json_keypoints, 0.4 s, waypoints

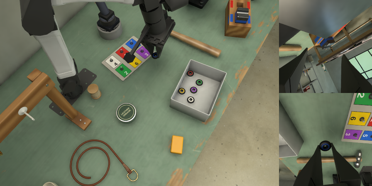R 266 -62 106, 8 20 -98, -99 -9 -10, 25. L 299 305 144, 76 -7 -65, 54 63 56, 75. Camera 501 -428 701, -30 33 -90, 82 57 -6
{"right": {"points": [255.9, -86.2, 223.7, 287.8, -60.4, 108.7, 243.5, -64.5, 104.2]}, "left": {"points": [207.6, 313.5, 221.4, 324.2, 335.2, 170.5, 273.2, 275.7, 116.9]}}

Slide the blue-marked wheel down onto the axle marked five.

{"right": {"points": [160.3, -33.0, 182.2, 177.9, -23.2, 62.0, 135.6, -25.7, 63.1]}, "left": {"points": [207.6, 313.5, 221.5, 324.2, 335.2, 170.6, 273.2, 275.7, 117.0]}}
